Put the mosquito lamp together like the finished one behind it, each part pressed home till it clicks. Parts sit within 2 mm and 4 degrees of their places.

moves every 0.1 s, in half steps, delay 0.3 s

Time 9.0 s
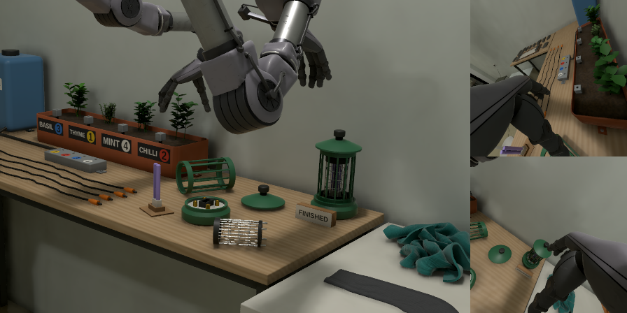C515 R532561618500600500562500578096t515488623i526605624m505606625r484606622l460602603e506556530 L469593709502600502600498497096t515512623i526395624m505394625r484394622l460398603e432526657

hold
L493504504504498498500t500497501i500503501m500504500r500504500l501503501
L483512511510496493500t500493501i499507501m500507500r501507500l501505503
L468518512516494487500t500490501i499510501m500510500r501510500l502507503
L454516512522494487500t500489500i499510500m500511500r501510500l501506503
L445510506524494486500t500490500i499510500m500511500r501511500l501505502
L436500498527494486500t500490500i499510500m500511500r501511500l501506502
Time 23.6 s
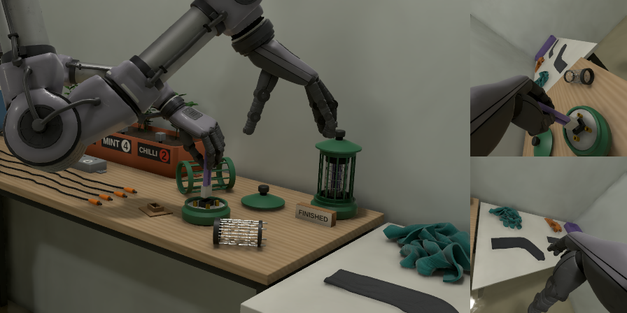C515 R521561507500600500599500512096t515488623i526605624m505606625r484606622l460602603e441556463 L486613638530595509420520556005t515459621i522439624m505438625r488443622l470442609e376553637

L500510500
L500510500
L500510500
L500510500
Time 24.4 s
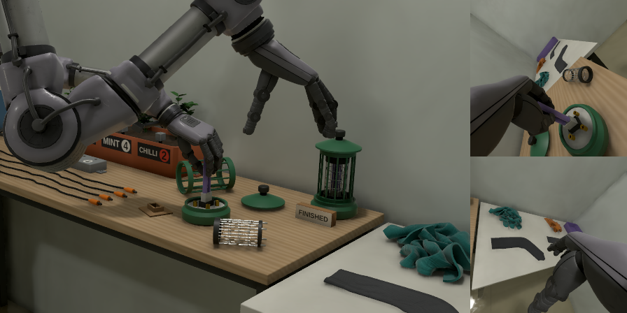C515 R521561507500600500599500512096t515488623i526605624m505606625r484606622l460602603e441556463 L485617638532594507420523556005t515459621i522439624m505438625r488443622l470442609e376552637

L498514501
L498516501
L500498500500500500500t506473486i498522490m500514493
Lt505469482i498520492m500511496
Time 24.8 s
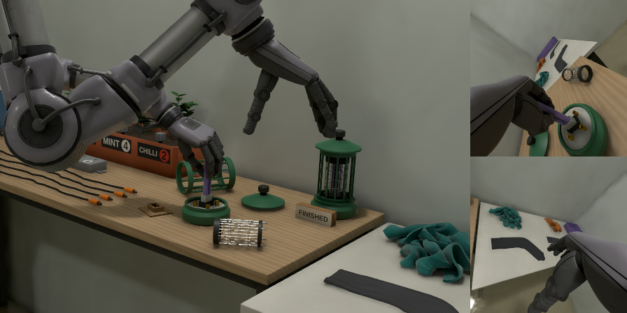C515 R521561507500600500599500512096t515488623i526605624m505606625r484606622l460602603e441556463 L486619638533594507421524556005t515458621i522439624m505438625r488443622l470442609e376553636

hold
L501500502
hold
hold
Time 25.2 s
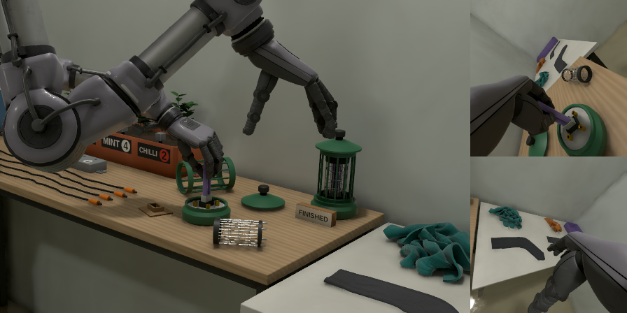C515 R521562507500600500599500512096t515488623i526605624m505606625r484606622l460602603e441556463 L485619638533594506420524556005t515458621i522439625m505438625r488443622l470442609e376553636

Lt504476488i499516494m500509496
L502500504501500502500t501491497i500506498m500503499
Lt500501500i500499500m500499500
Lr500499500l500499500
Lm500499500r500498500l500498500
Lt500501500i500499500
L500498500t500502500i500498500m500498500r500497500l499497500
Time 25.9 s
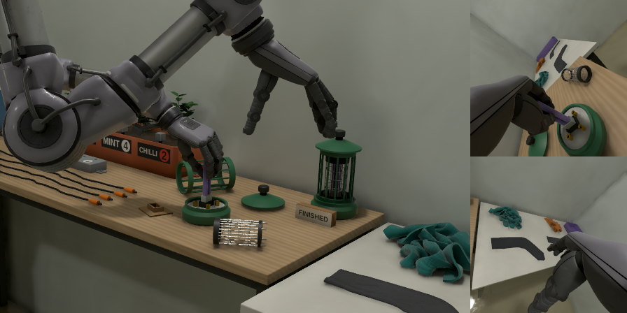C515 R521561507500600500599500512096t515488623i526605624m505606625r484606622l460602603e441556463 L485619638532594507420523556007t515459622i522438625m505437625r488443622l470442609e376553636

L497484499t500509501i501494500m500494500r499493500l498493500
L496466497t500516502i501491500m500491500r499488500l498491500
L495444494502504499500t500517502i501489500m500490500r499487500l498489500
L495434487504510498500t500516502i501489501m500489500r499487500l497487500
